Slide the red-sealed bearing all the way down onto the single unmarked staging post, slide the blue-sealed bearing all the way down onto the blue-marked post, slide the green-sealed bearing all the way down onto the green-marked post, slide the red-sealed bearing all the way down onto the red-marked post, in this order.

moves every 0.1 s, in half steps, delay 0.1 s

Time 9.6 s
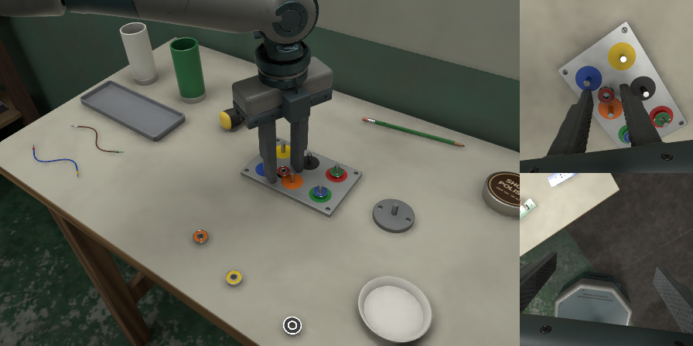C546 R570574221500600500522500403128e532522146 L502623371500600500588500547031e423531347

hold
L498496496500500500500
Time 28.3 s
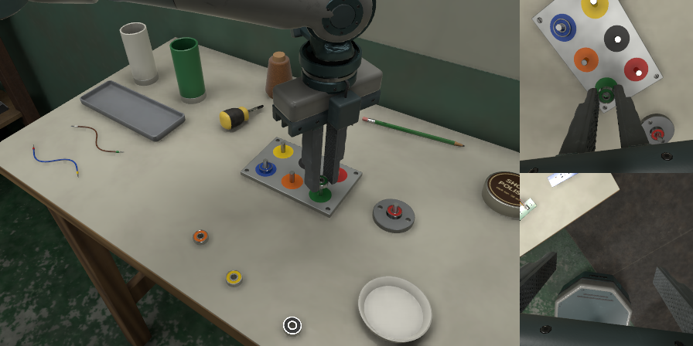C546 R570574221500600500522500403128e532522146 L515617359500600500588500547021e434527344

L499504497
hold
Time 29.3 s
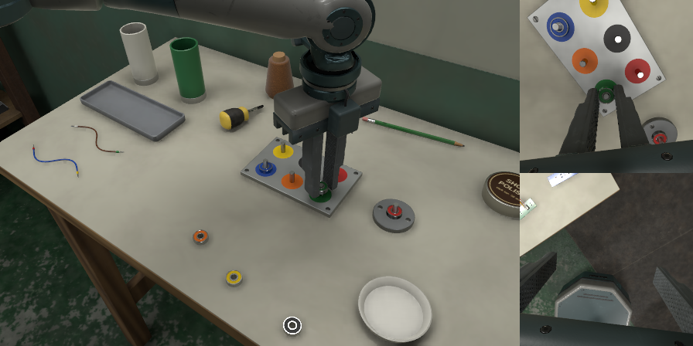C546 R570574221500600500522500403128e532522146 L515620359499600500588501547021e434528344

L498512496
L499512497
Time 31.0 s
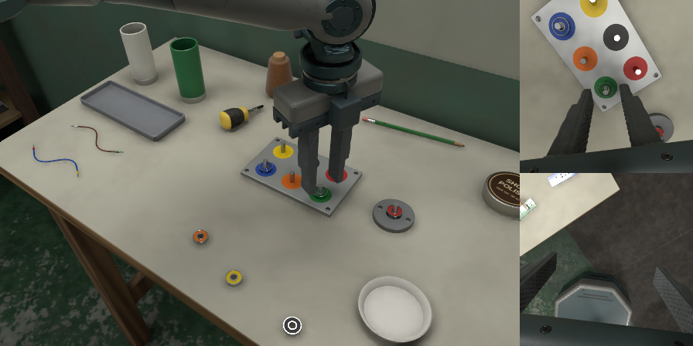C546 R570574221500600500522500403128e532522146 L516616359500600500588500547036e433528344

L584482460e593490461
L603492453
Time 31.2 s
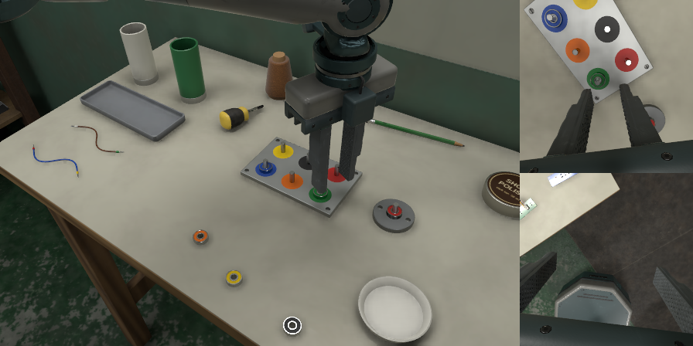C546 R570574221500600500522500403128e532522146 L521614357500600500588500547036e437527343

L607500451
L591508457
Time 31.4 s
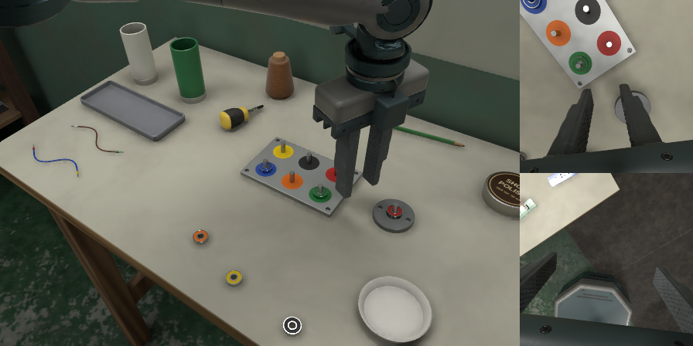C546 R570574221500600500522500403128e532522146 L529614353500600500588500547036e445526340

L565518467
L538526480
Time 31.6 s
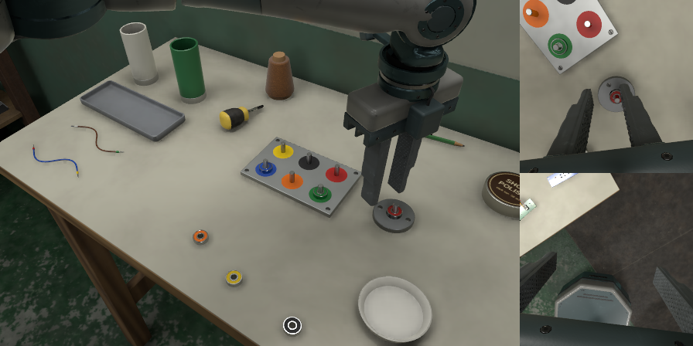C546 R570574221500600500522500403128e532522146 L537615350500600500588500547036e453527336

L517534489
L505532496
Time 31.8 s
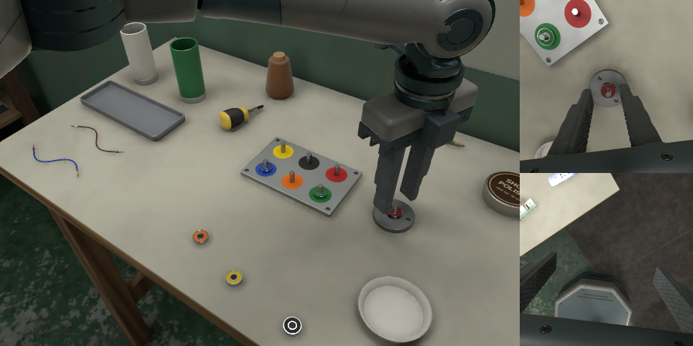C546 R570574221500600500522500403128e532522146 L540617349500600500588500547036e457528333

L501528496
L499518497
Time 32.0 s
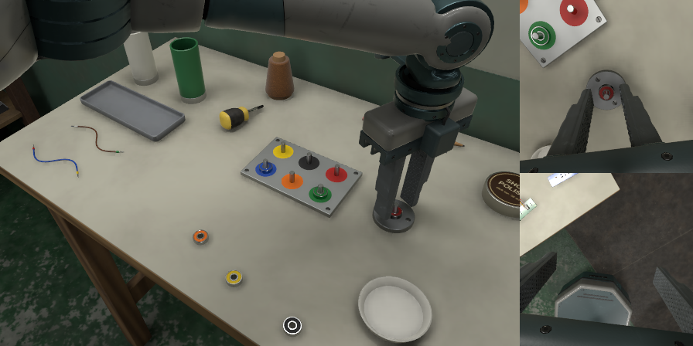C546 R570574221500600500522500403128e532522146 L540621348500600500588500547036e459531333

L498510496
L497504498
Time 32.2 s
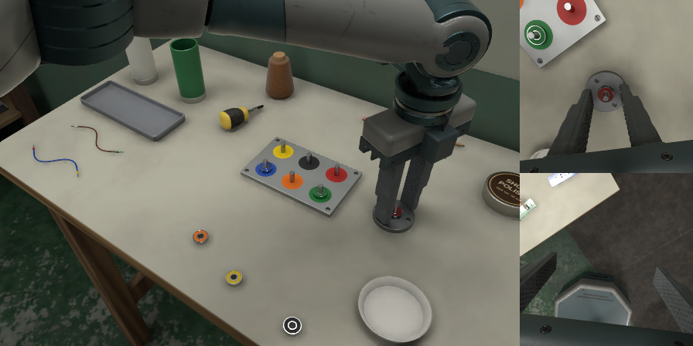C546 R570574221500600500522500403128e532522146 L540622348500600500588500547036e459531333

hold
hold
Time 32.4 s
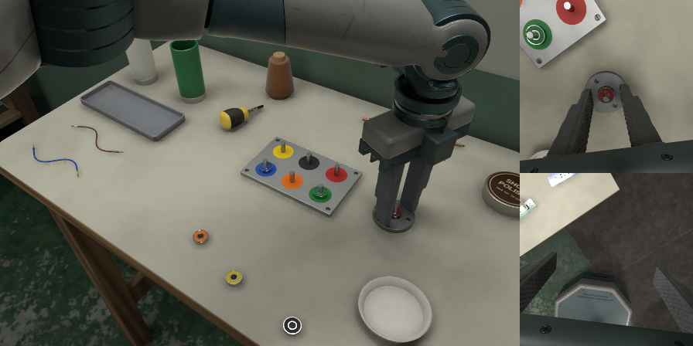C546 R570574221500600500522500403128e532522146 L540622348500600500588500547036e459532333

hold
L498498496500500500464
hold
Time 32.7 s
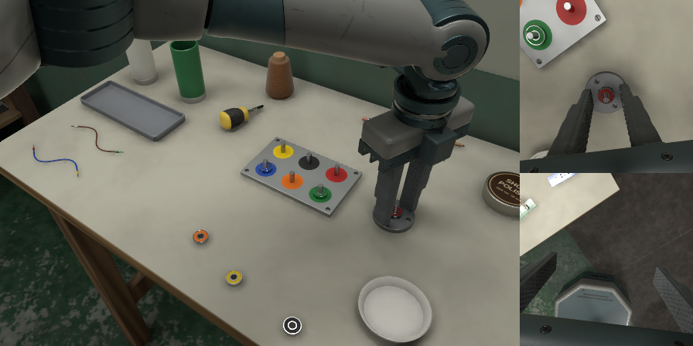C546 R570574221500600500522500403128e532522146 L540623348500600500588500547036e459532333

hold
hold
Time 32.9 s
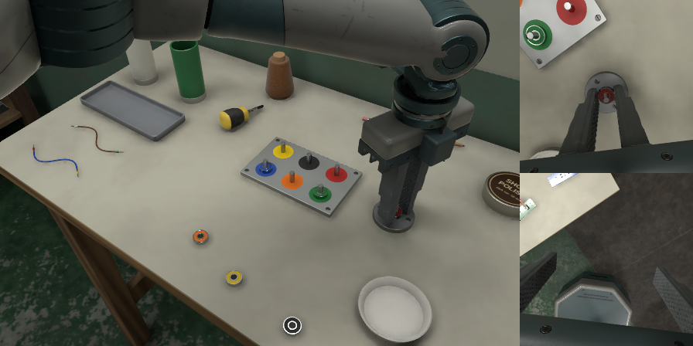C546 R570574221500600500522500403128e532522146 L540623348500600500588500547021e459532333

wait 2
L498488499
L498478499
L498462499
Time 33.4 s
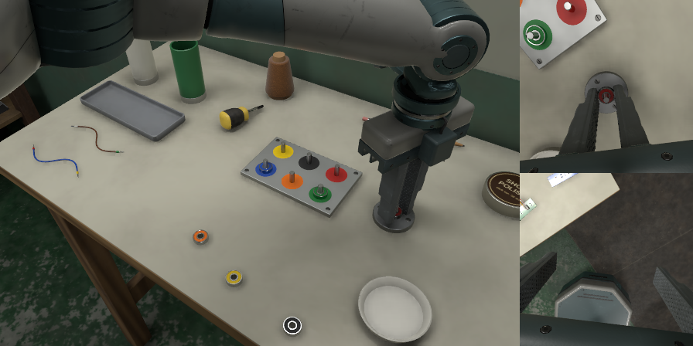C546 R570574221500600500522500403128e532522146 L540623348500600500588500547021e459532333

L496454499
L490456508e497482501
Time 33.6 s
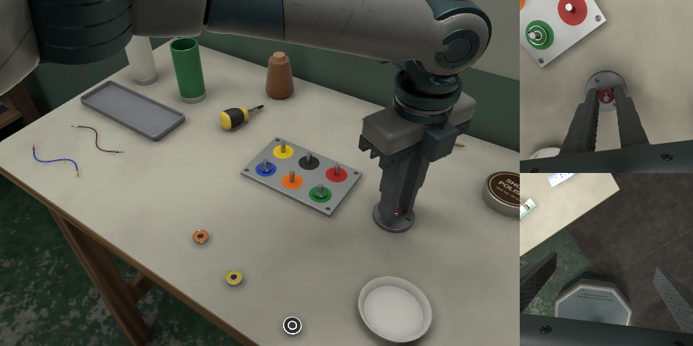C546 R570574221500600500522500403128e532522146 L540619348500600500588500547021e458530333

L478462522e489484505
L457474546e476490515
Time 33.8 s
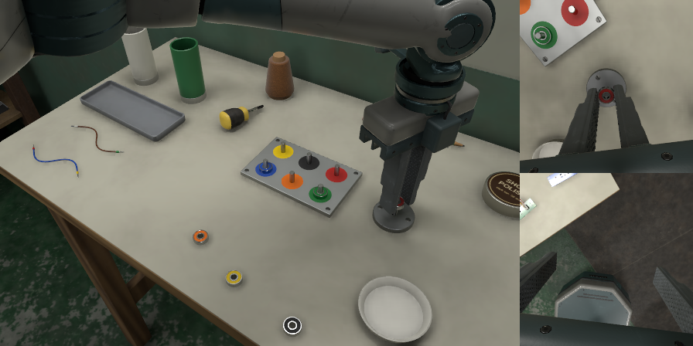C546 R570574221500600500522500403128e532522146 L540616349500600500588500547021e457528334

L438482567e457498524
L425490584e450504529
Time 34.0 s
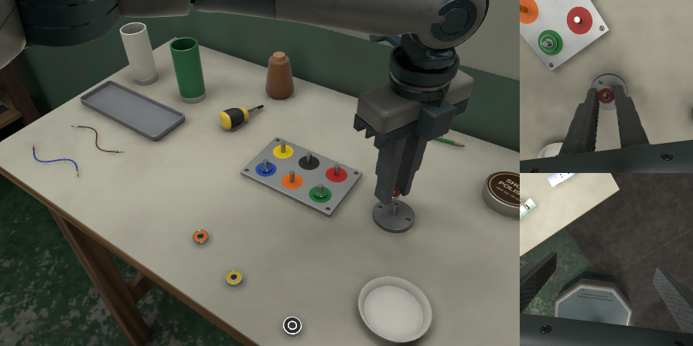C546 R570574221500600500522500403128e532522146 L538615352500600500588500547021e455527335

L420498588e448508528
L434506574
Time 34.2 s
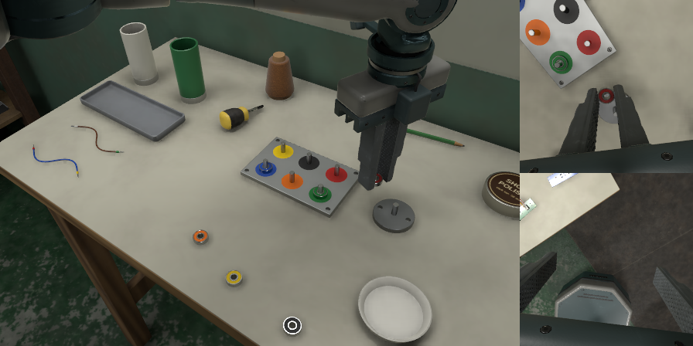C546 R570574221500600500522500403128e532522146 L530614360500600500588500547021e448527339

L450512553
L470514530
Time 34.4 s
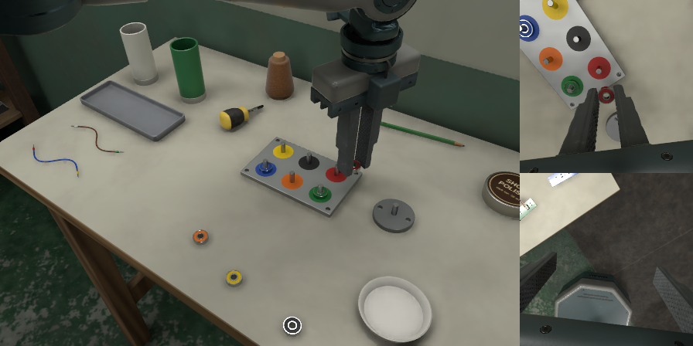C546 R570574221500600500522500403128e532522146 L526614365500600500588500547021e446528340

L484512513
hold
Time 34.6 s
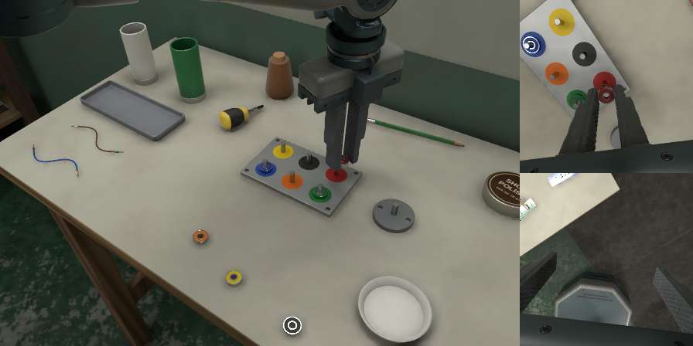C546 R570574221500600500522500403128e532522146 L523616368500600500588500547021e444529341

L496502499
hold
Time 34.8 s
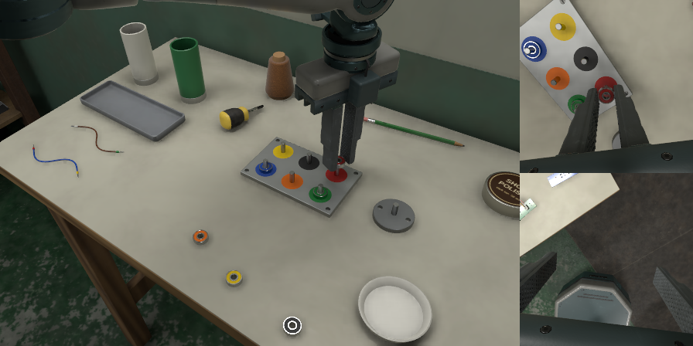C546 R570574221500600500522500403128e532522146 L523617369500600500588500547021e444529341

hold
hold
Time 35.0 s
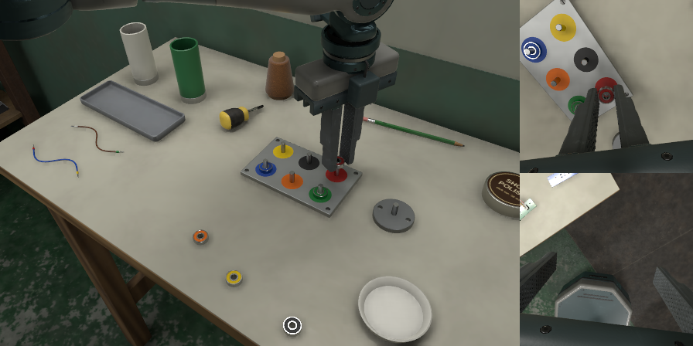C546 R570574221500600500522500403128e532522146 L522617369500600500588500547021e444529341

hold
L499498497
L499500497
L499502497
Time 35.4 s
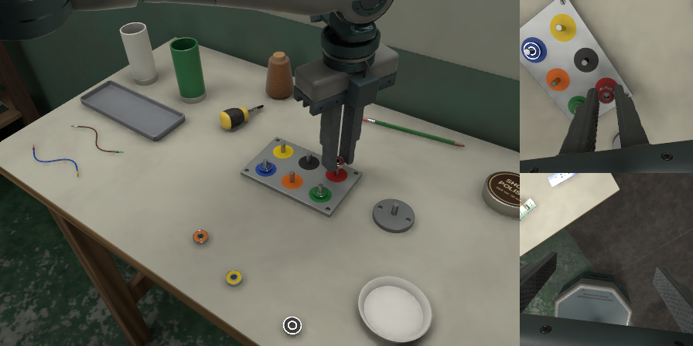C546 R570574221500600500522500403128e532522146 L522617369500600500588500547021e444529341

L499504497
L499504497
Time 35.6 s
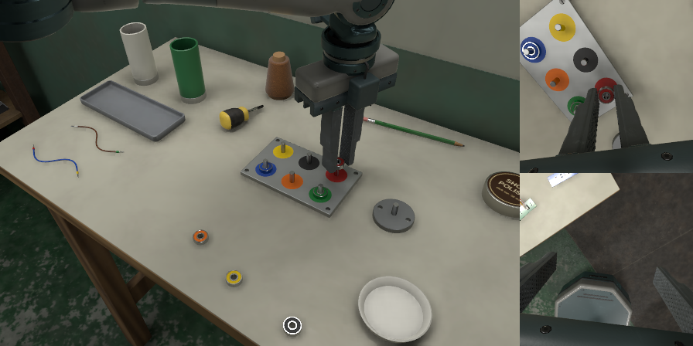C546 R570574221500600500522500403128e532522146 L523617369500600500588500547021e444530341

L498504496
L498504499
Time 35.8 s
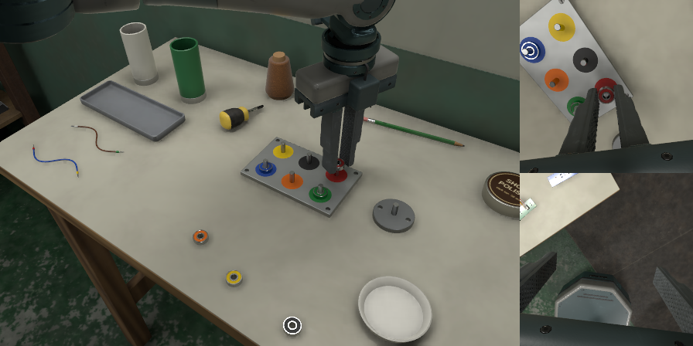C546 R570574221500600500522500403128e532522146 L523618369500600500588500547021e444530341

L498506499
L498506499
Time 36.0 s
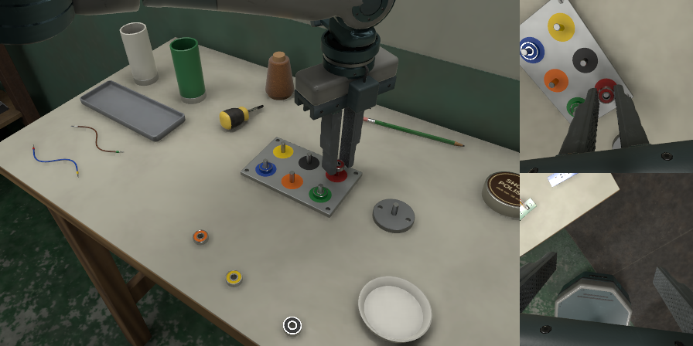C546 R570574221500600500522500403128e532522146 L523619369500600500588500547021e444530341

L499510497
L499512497
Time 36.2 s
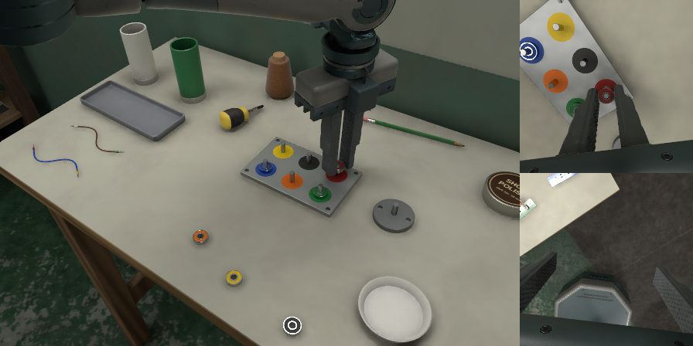C546 R570574221500600500522500403128e532522146 L523619369500600500588500547021e444530341

L499512497
L499512497
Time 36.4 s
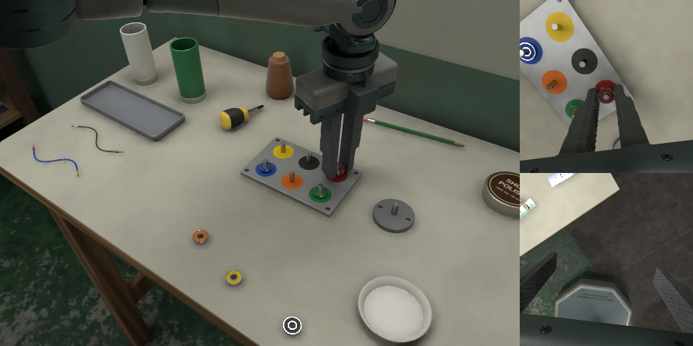C546 R570574221500600500522500403128e532522146 L523621369500600500588500547021e445531340

L499510497
hold
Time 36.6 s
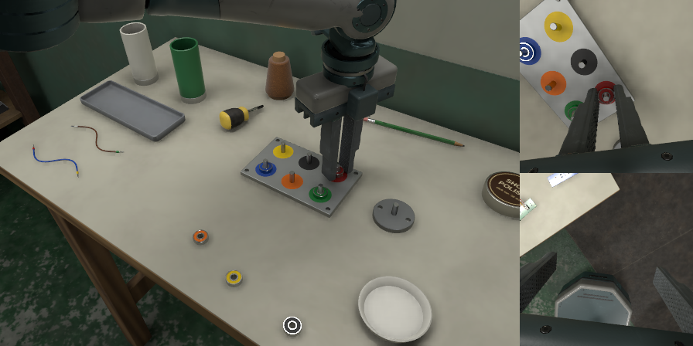C546 R570574221500600500522500403128e532522146 L523622369500600500588500547021e445532340

L498502499
hold
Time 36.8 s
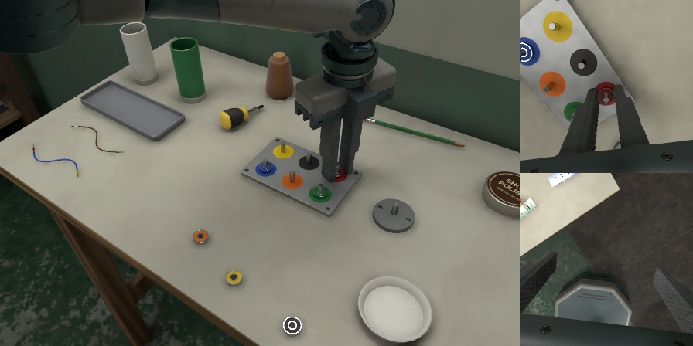C546 R570574221500600500522500403128e532522146 L523623369500600500588500547021e445532340

hold
L499498497500500500515
hold
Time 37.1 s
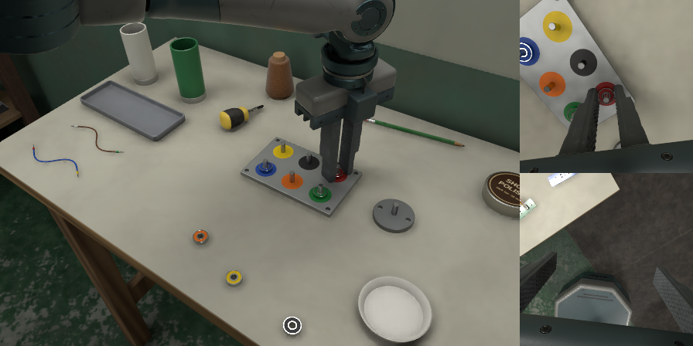C546 R570574221500600500522500403128e532522146 L523623369500600500588500547021e445532340

hold
L497498498
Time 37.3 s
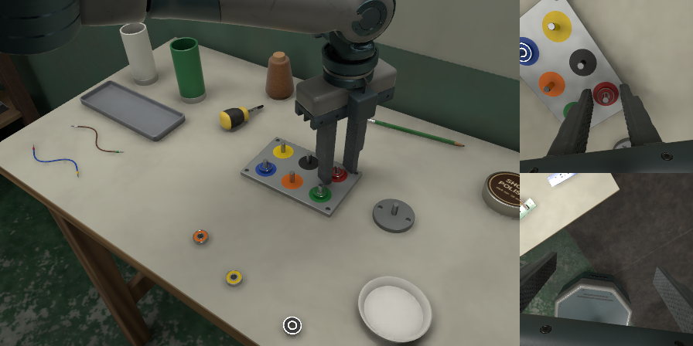C546 R570574221500600500522500403128e532522146 L523623369500600500588500547036e445532340

L497494498
L497486498
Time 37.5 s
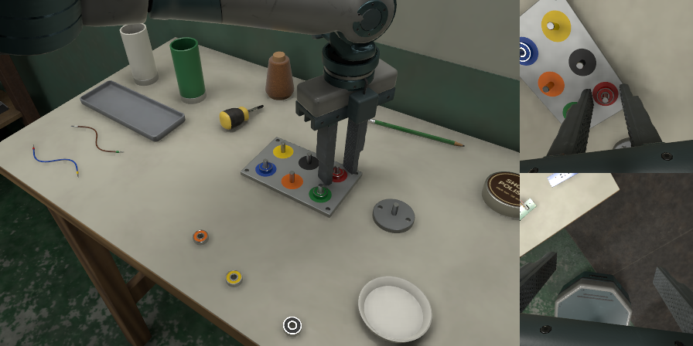C546 R570574221500600500522500403128e532522146 L523623369500600500588500547036e445532340

L497472498
L498450496
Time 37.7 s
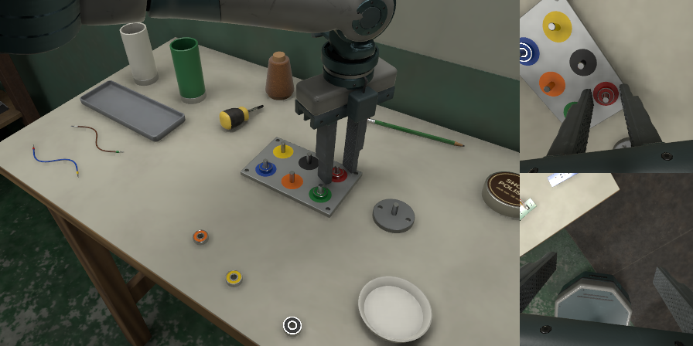C546 R570574221500600500522500403128e532522146 L523622369500600500588500547036e445532340

L499428494500500500528
L504404486e501460496
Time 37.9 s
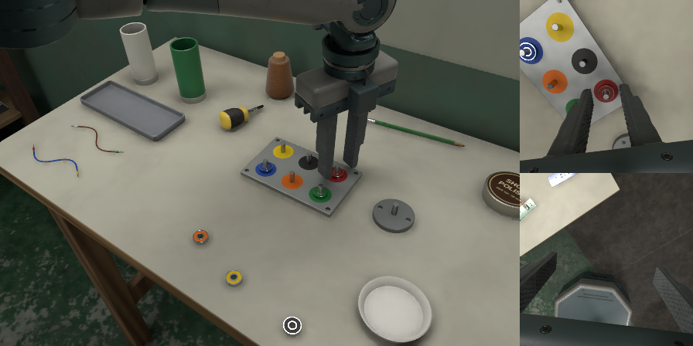C546 R570574221500600500522500403128e532522146 L523618369500600500588500547036e444531341

L509392475500500500540e507450493
L517392461500500500540
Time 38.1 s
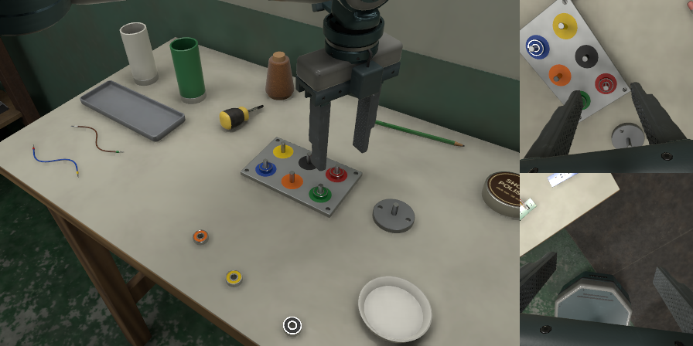C546 R570574221500600500522500403128e532522146 L523609368500600500588500547078e443526341

L522402450500500500540
L521424451500500500524
